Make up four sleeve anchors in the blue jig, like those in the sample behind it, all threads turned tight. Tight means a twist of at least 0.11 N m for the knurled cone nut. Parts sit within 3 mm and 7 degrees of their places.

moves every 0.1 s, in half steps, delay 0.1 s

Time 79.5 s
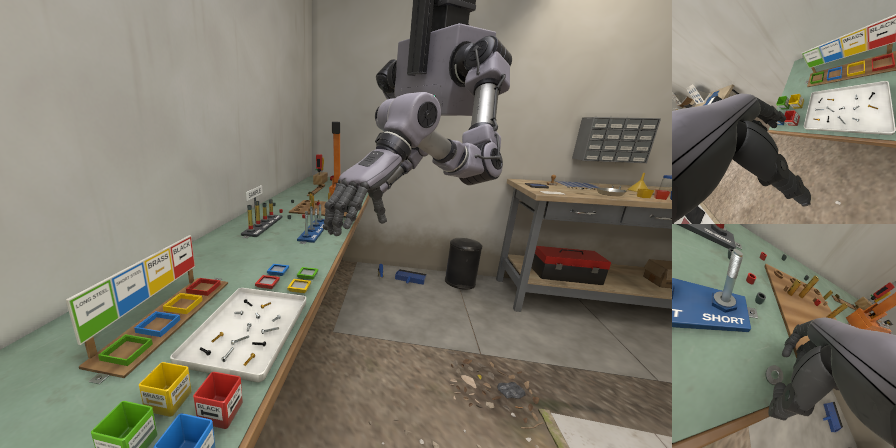C518 R516613626500600500438500578024t515519608i523573609m505543574r489540566l473538559e599524630 L511545393500600500588500548096t515512623i526395624m505394625r484394622l460398603e591524452

R500502500
R501512503
R501522503
R500528500
R501526498
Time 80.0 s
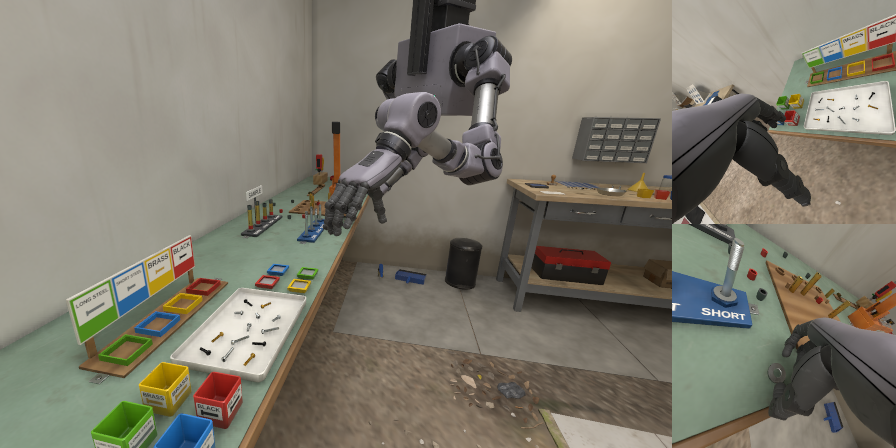C518 R516616626500600500438500578024t515519608i523573609m505543574r489540566l473538560e598525630 L511545393500600500588500548096t515512623i526395624m505394625r484394622l460398603e591524452

R500516500
R500506500
Ri500501501
hold
Rt501502501i500499501
Rt501506501i500496501
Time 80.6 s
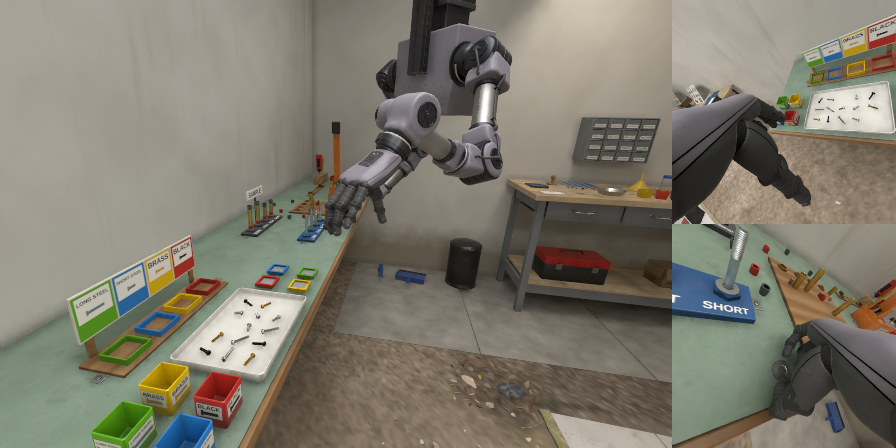C518 R516619626500600500438500578024t515519608i523573609m505543574r489540566l473538559e597526629 L511545393500600500588500548096t515512623i526395624m505394625r484394622l460398603e591524452

Rt500509501i499492501
Rt500511500i499490500
Rt500499500i500499500
Rt501501499i500499499m500500497r500500498l500500498
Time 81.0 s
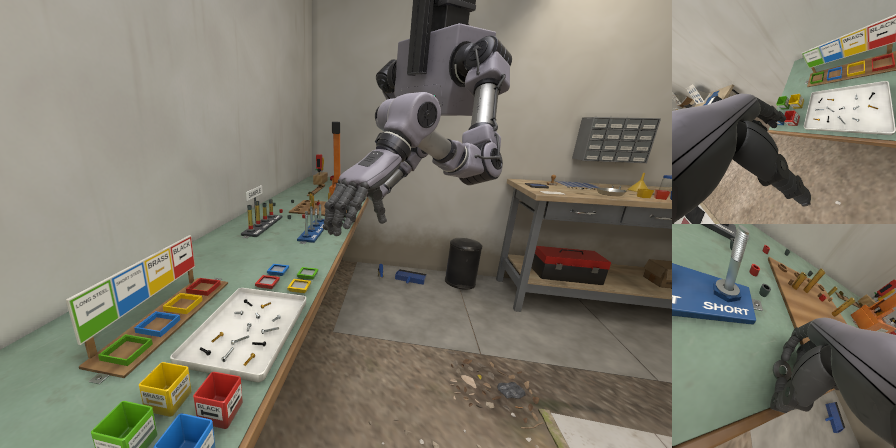C518 R516618626500600500438500578013t515526609i523566609m505543574r489540566l473538559e597526629 L511545393500600500588500548096t515512623i526395624m505394625r484394622l460398603e591524452

Rr500500497
Rt500502500i500498500m500500497l500500497
R500500500t500503500i500497500m500500497r500500497
R500494500m500500497r500500497l500500498
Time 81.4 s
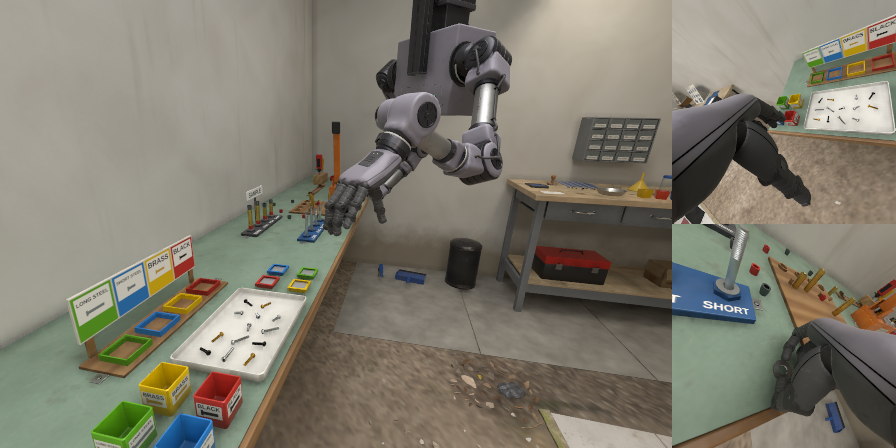C518 R516619626500600500438500578013t516526608i523566609m505543571r489540563l473538557e596526629 L511545393500600500588500548096t515512623i526395624m505394625r484394622l460398603e591524452

R502488501t501504499i500496499m500500497l500500498
R500480500500498500500m500500497r500501497l500500498
R499472497500494500500m500500497l500501498
R492456491500478500500t500504499i500496499m500501498r500501498l500501498
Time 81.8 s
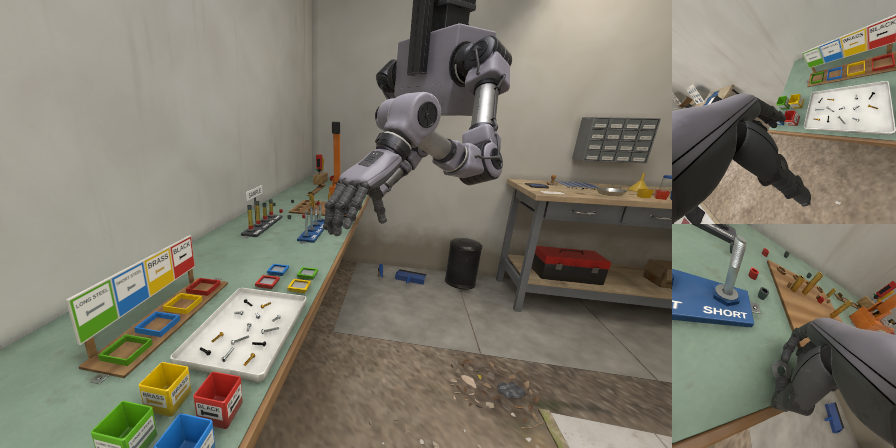C518 R516615626500600500437500577012t516527608i523565609m505544566r488541559l473538554e597525630 L511545393500600500588500548096t515512623i526395624m505394625r484394622l460398603e591524452

R484444478500460500500m500501498r500501499
R469444455500446500500l500501499
R456454436500442500500
R448458425499438502500
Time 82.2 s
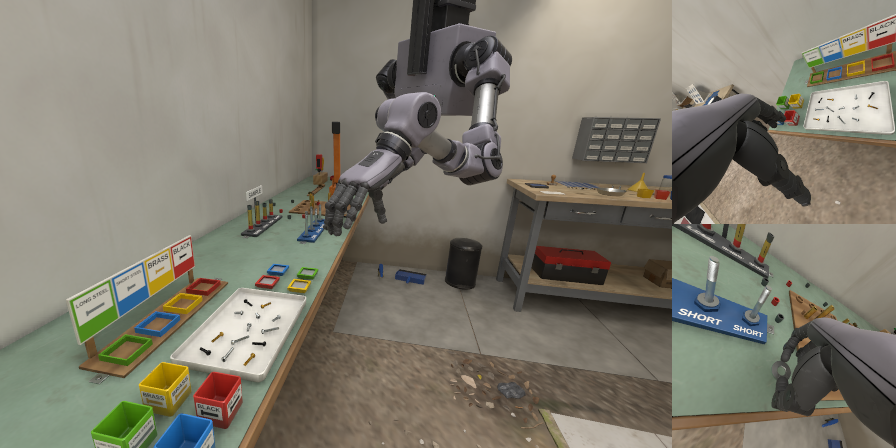C518 R511604619501600500416500554012t515527608i522565610m505545564r488542558l472539553e601522632 L511545393500600500588500548096t515512623i526395624m505394625r484394622l460398603e591524452

R448464425499438502500
R447466427498436499500
R448464425498436499500
R446462424500436500500
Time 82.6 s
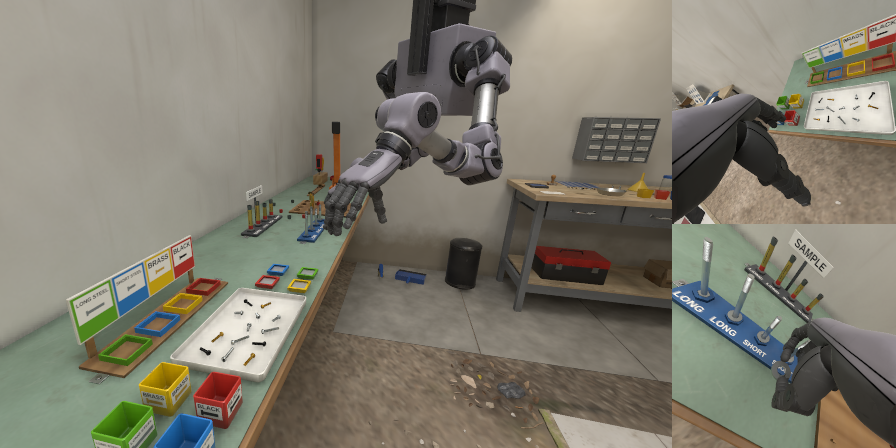C518 R500596603500600500401500510012t515527608i522565610m505545564r488542558l472539552e598525629 L511545393500600500588500548096t515512623i526395624m505394625r484394622l460398603e591524452

R448464423500436500500
R446462422500436500500
R447464427500436500500
R448464425498436499500
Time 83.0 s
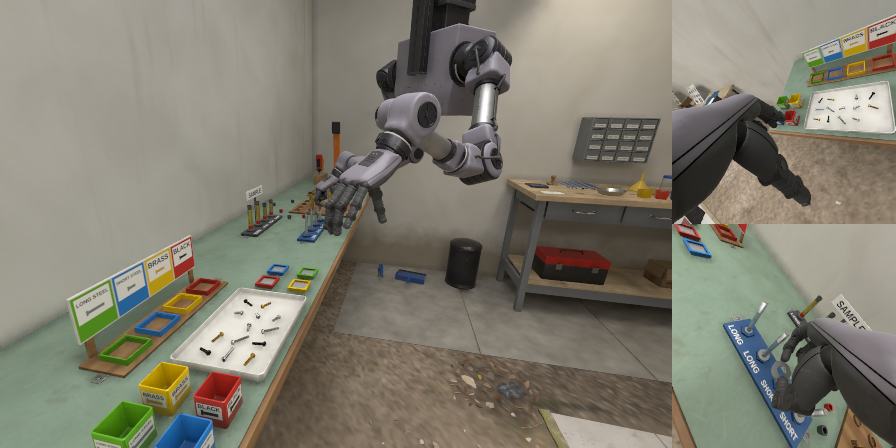C518 R488588586500600500407500464012t515527608i522565610m505545564r488542558l472539552e588532625 L511545393500600500588500548096t515512623i526395624m505394625r484394622l460398603e591524452

R448464425498436499500
R448464425500436500500
R449468427501438498500
R454484438501446498500
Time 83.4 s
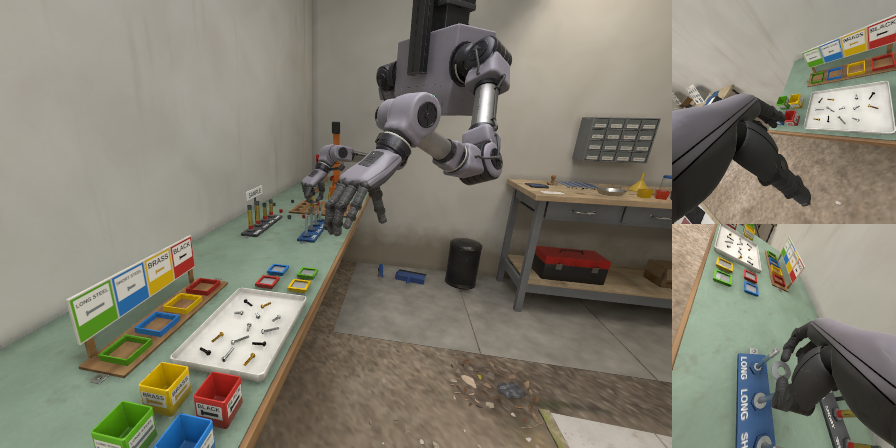C518 R477581570499600500434500425012t515527608i522565610m505545564r488542558l472539552e569539621 L511545393500600500588500548096t515512623i526395624m505394625r484394622l460398603e591524452

R461502448500452500500
R479518469498466499500
R493522489499480497500
R500518500501490498500
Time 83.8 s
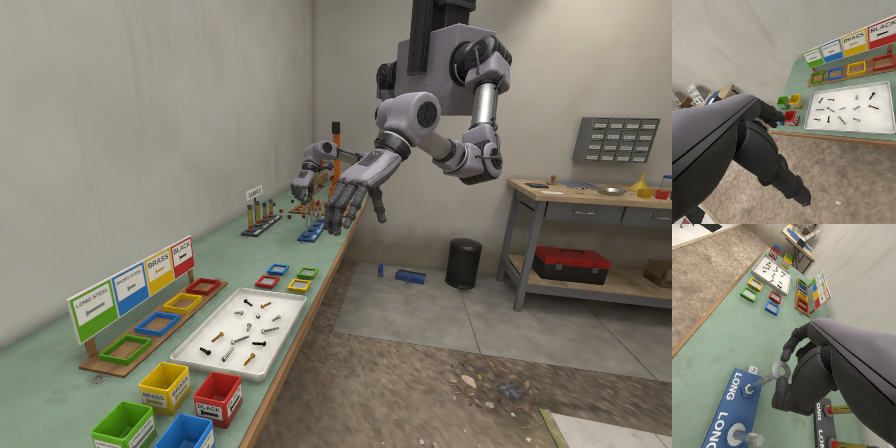C518 R470582561500600500460500408012t515527608i522565610m505545564r488542558l472539552e553541614 L511545393500600500588500548096t515512623i526395624m505394625r484394622l460398603e591524452

R500510500500496500500
R500506500
R501502503500500500500
hold
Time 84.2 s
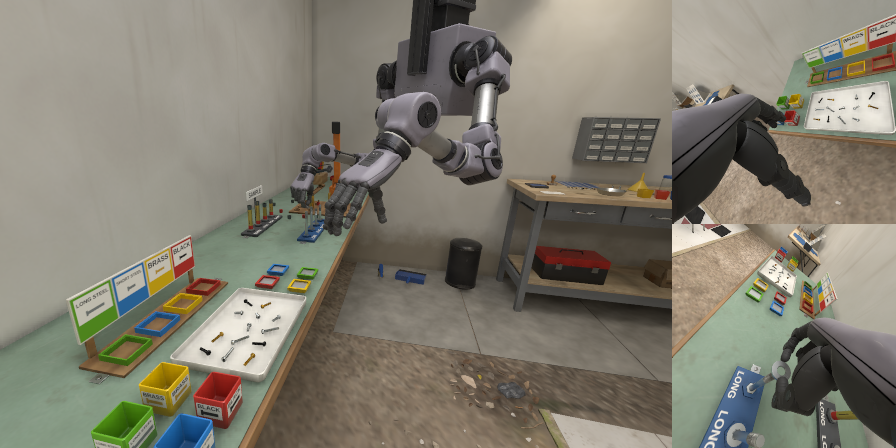C518 R470584561500600500463500407012t515527608i522565610m505545564r488542558l472539552e551541614 L511545393500600500588500548096t515512623i526395624m505394625r484394622l460398603e591524452

R500500500
hold
R500506500498500495500
R500514500496500492500
R497516501494500492500
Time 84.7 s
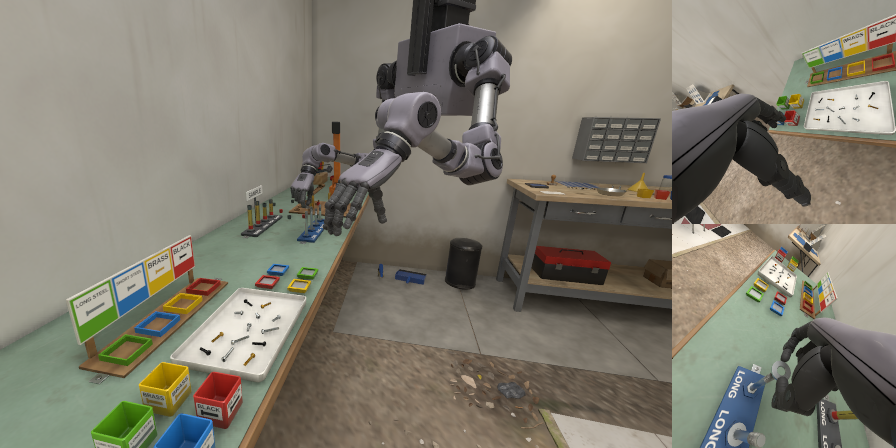C518 R471584561501600499463500407012t515527608i522565610m505545564r488542558l472539552e551541615 L511545393500600500588500548096t515512623i526395624m505394625r484394622l460398603e591524452

R497516501495500490500
R497520501496500486500
R498524499496500482500
R497534501495500473500
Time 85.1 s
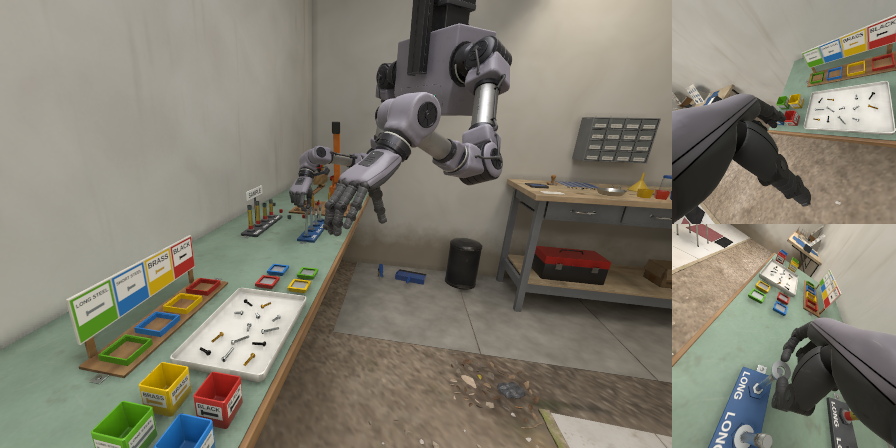C518 R471588561509599496463500407012t515527608i522565610m505545564r488542558l472539552e547540616 L511545393500600500588500548096t515512623i526395624m505394625r484394622l460398603e591524452

R496546501495498465500
R494556500495498460500
R496558501494500462500
R499558502495500477500t501504499i499495498
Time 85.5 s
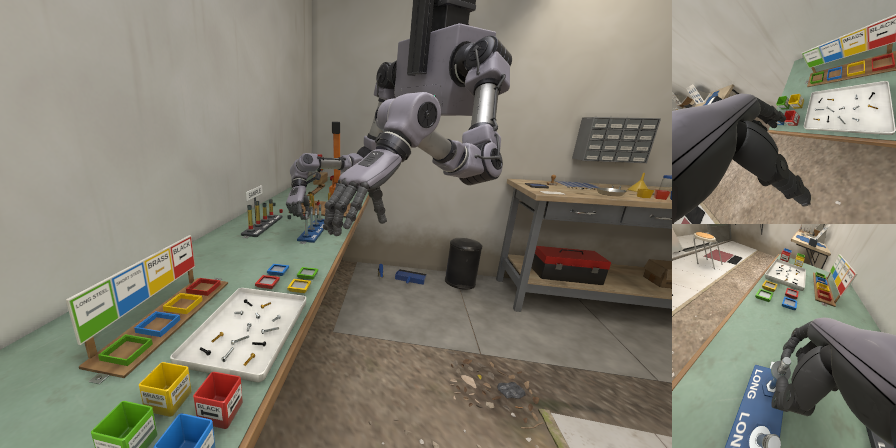C518 R471596561530595493464505407012t515527608i522565610m505545564r488542558l472539552e535539614 L511545393500600500588500548096t515512623i526395624m505394625r484394622l460398603e591524452

R500556500
R503550499500500500500
R500542500
R499526502
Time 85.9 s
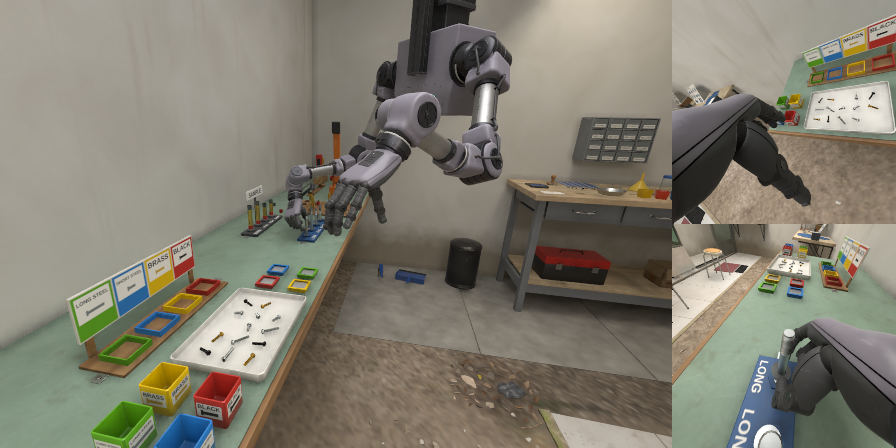C518 R471608561544589490465507406012t515527609i522564609m505545564r488542558l472539552e528537609 L511545393500600500588500548096t515512623i526395624m505394625r484394622l460398603e591524452

R500514500
R500506500
hold
hold
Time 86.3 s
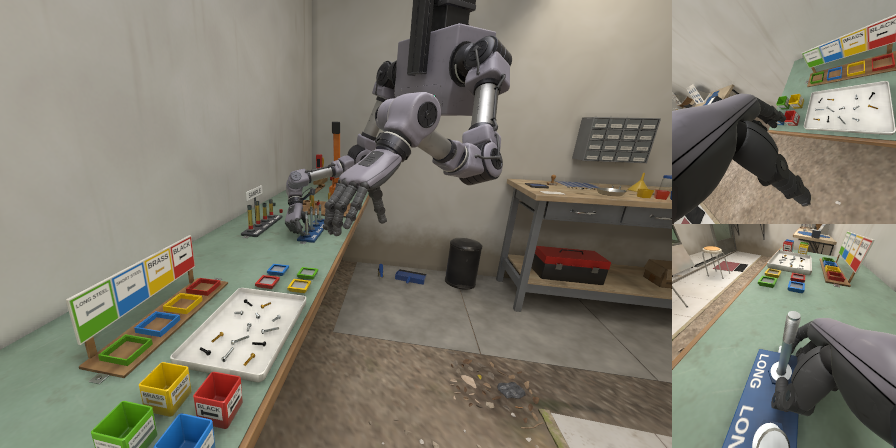C518 R471613561544589490465507407012t515527609i522564609m505545564r488542558l472539552e527537608 L511545393500600500588500548096t515512623i526395624m505394625r484394622l460398603e591524452

hold
Rt501504499i500497498
R500498500t500501500i500499500
R500496500t500499500i500501500
R500494500
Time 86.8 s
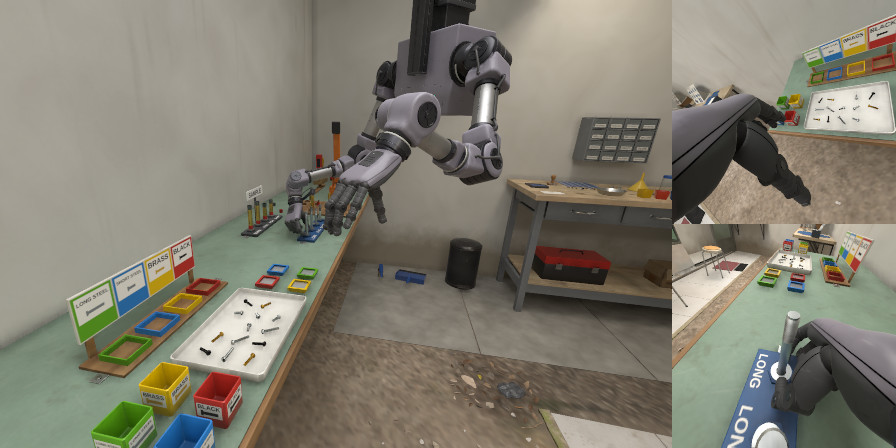C518 R471613561543590491465507407012t515527609i522564609m505545564r488542558l472539552e527537608 L511545393500600500588500548096t515512623i526395624m505394625r484394622l460398603e591524452

R502484501t500498500i500502500
R502470501t500496500i500505500m500499504r500499503l500499503
R500444500t500495500i500506500m500499507r500499505l500499504
R498422499m500499507r500499506l500499505
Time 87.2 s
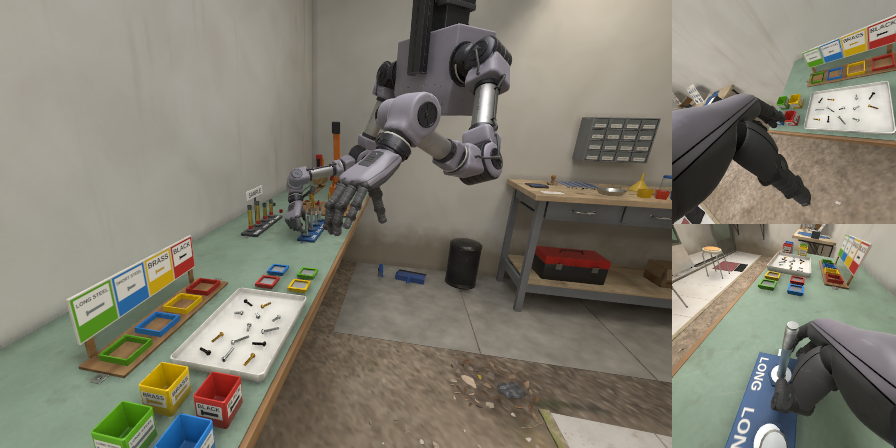C518 R471609561543590491465507407016t515525609i523567610m505544565r488542558l473539553e529538610 L511545393500600500588500548096t515512623i526395624m505394625r484394622l460398603e591524452

R500412500m500500505r500499505l500499504
R500416500m500500503
R500438500m500500502
R500458500r500500501l500500501
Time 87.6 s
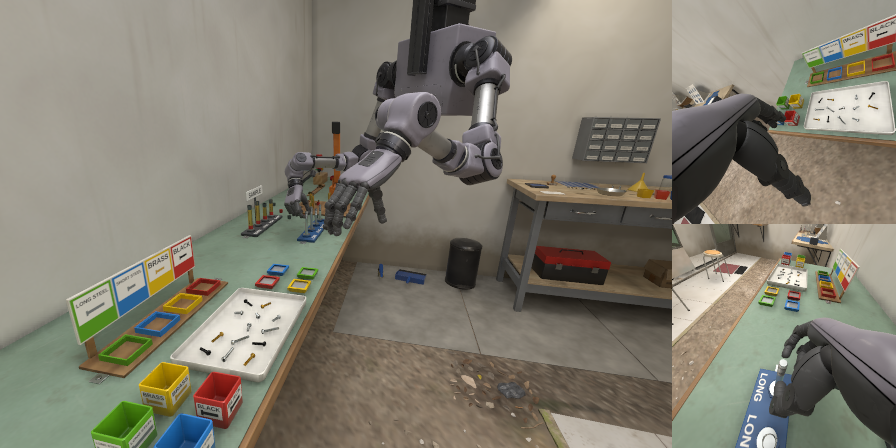C518 R471592561543590491465507407021t515521609i523571610m505543573r489540565l473538559e532538616 L511545393500600500588500548096t515512623i526395624m505394625r484394622l460398603e591524452

R500480500m500500501
R500494500
hold
hold
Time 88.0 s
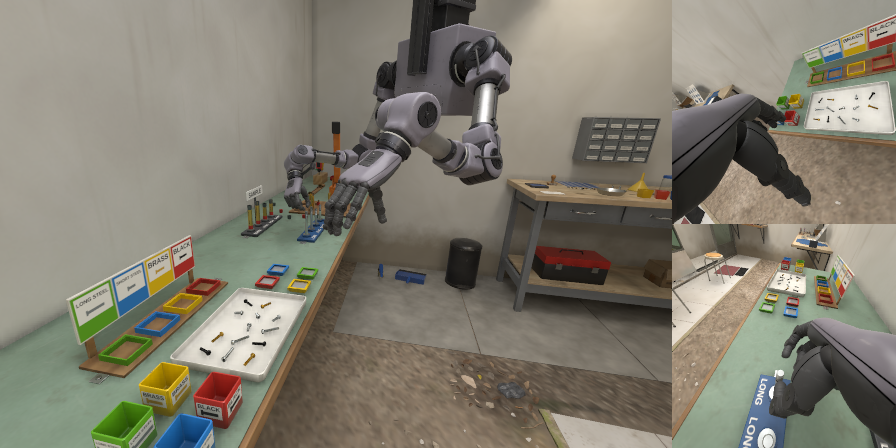C518 R471586561543590491465507407021t515521609i523571610m505543574r489540566l473538559e531537618 L511545393500600500588500548096t515512623i526395624m505394625r484394622l460398603e591524452

hold
Rt500498503i500504505m500500504
Rt500490512i501514514m500502521
Rt500477515i502526515m500523542
Rt500473510i502525508m500555544
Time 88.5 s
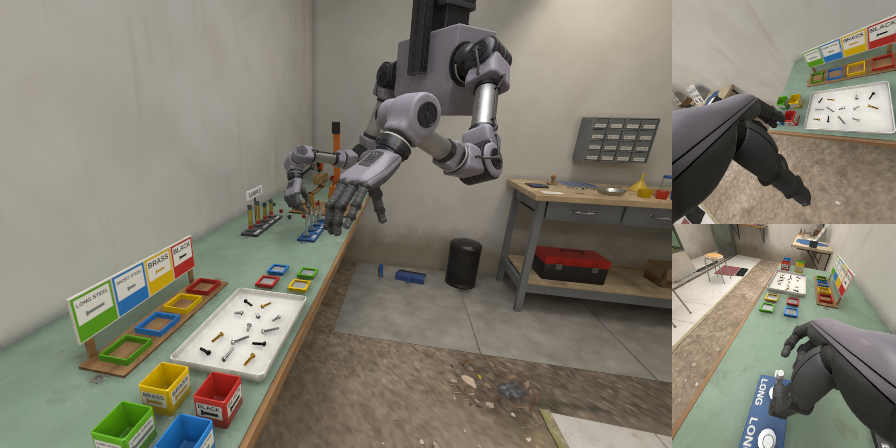C518 R471586561543590491465507407027t515518614i523577617m505542582r489540566l473538560e531537618 L511545393500600500588500548096t515512623i526395624m505394625r484394622l460398603e591524452

Rt500478502i502518500m500553527
Rm500537508
Rm500517499
Ri500501500m500508499
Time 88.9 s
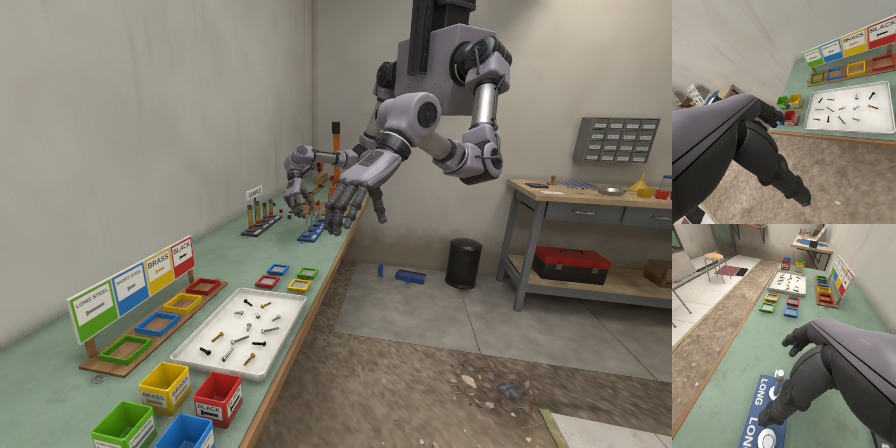C518 R471586561543590491465507407096t515489623i526605624m505598626r489540566l473538560e531537618 L511545393500600500588500548096t515512623i526395624m505394625r484394622l460398603e591524452

hold
Rt500504501i500496501m500499500
R499490502500504500500t500510501i499491501m500494500
R499476504501510503500t500513501i499489500m500491500
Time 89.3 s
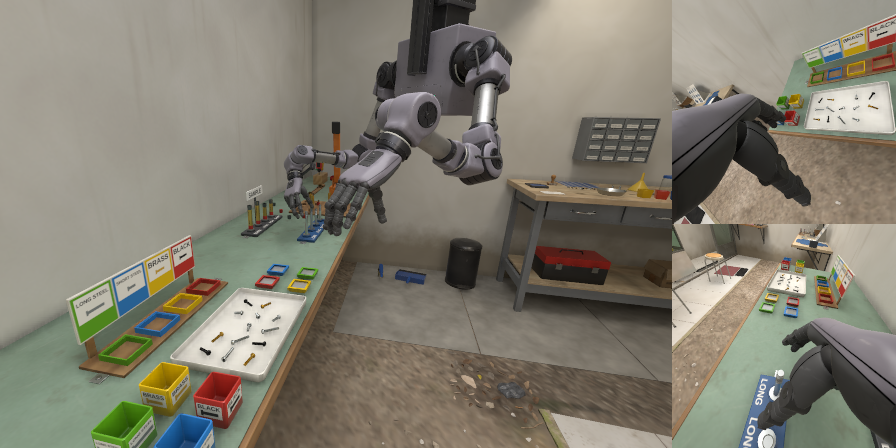C518 R471586561543590491465507407096t515489623i526605625m505606625r489540566l473538560e531537618 L511545393500600500588500548096t515512623i526395624m505394625r484394622l460398603e591524452

R490470528502520505500t500513501i499490500m500490500
R477472560502532507500t500511500i499491500m500490500
R465488589503542510500t500511500i499490500m500489500
R457504608506550513500t500511500i499489500m500489500
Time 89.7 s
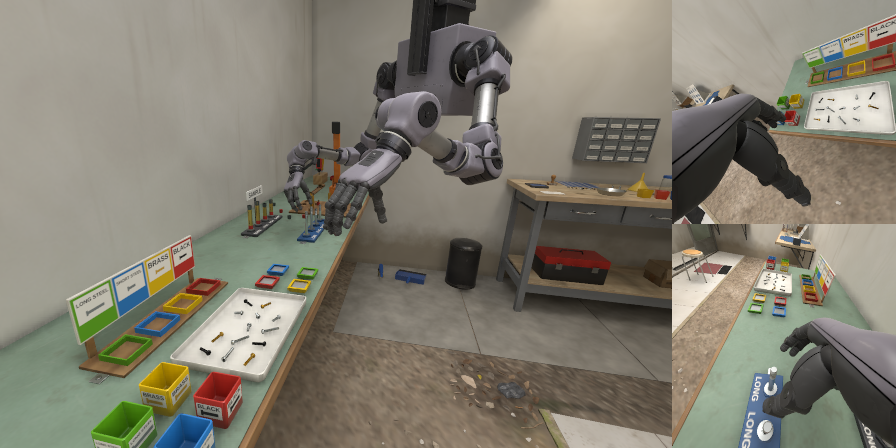C518 R468581567539591486451507413073t515505624i525591625m505594625r489540566l473538560e534535628 L511545392500600500588500548096t515512623i526395624m505394625r484394622l460398603e591524452

R457514614507552511500t500511500i499489500m500489500
R454516615509552511500t500510500i499489500m500489500
R453516617509552511500t500502500i500495500m500489500
R453516619511554510500t500502500i500495500m500495500
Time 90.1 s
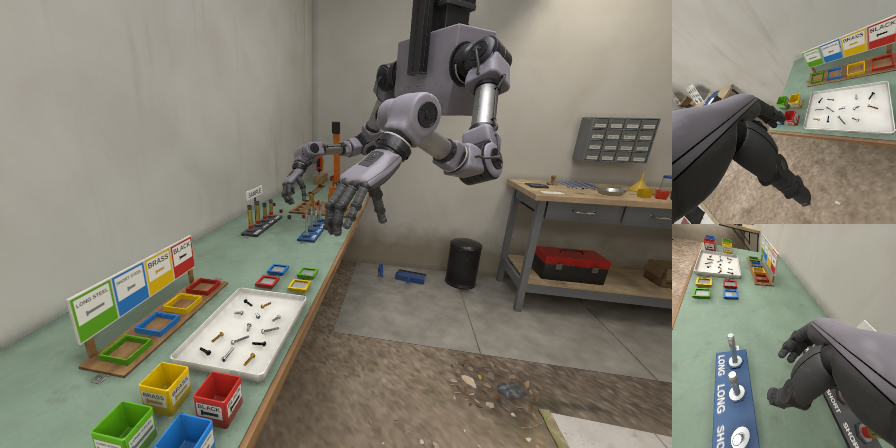C518 R458583590524595479422506437045t515518624i523577625m505580625r489540566l473538560e537523651 L511545393500600500588500548096t515512623i526395624m505394625r484394622l460398603e591524452

R453518617512554508500t500498500i500499500m500501500
R453518613512552508500t500504500i500497500m500499500r500500499l500500499
R451518617514554507500t500501500i500499500r500500501l500499500
R452518615515554505500m500499500r500500501l500499500
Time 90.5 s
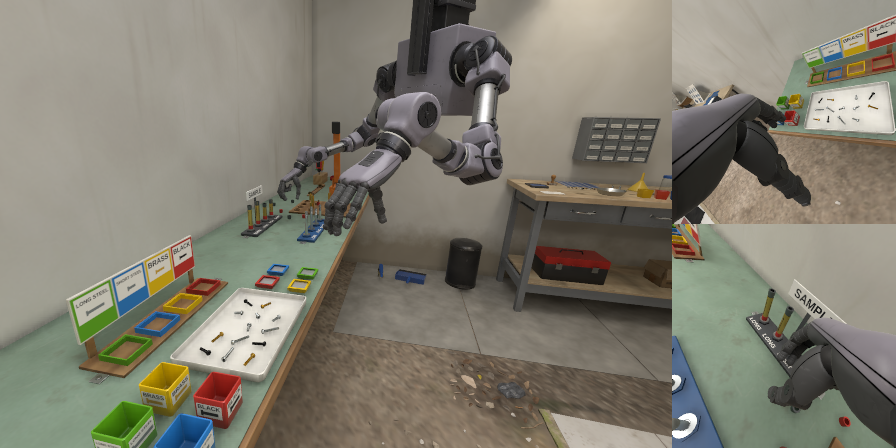C518 R447586615510597480404504472040t515519624i523573625m505575625r489540566l473538559e539515662 L511545393500600500588500548096t515512623i526395624m505394625r484394622l460398603e591524452

R451518617516554503500t500505499i500497499m500498499r500500499l500500499
R452518615516552501500t501500500i500501500m500501500r500500499l500501500
R453526613516554501500t500504500i500499500m500498500l500501500
R456538603515552501500t500499501i500502501m500499501r500500501l500500501
